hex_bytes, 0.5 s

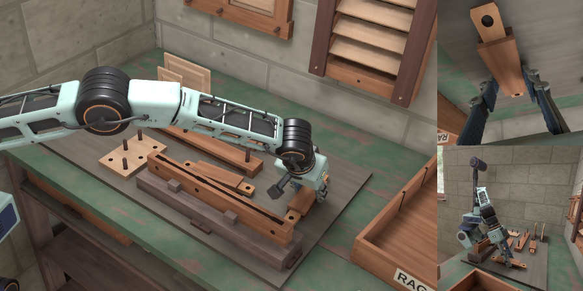R 227 833 876, 27 86 42, -84 0 54, 44. Base. Camera 878, 1 62 78, 100 -2 0

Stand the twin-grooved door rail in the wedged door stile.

7487FF6C3800800800C06800800800
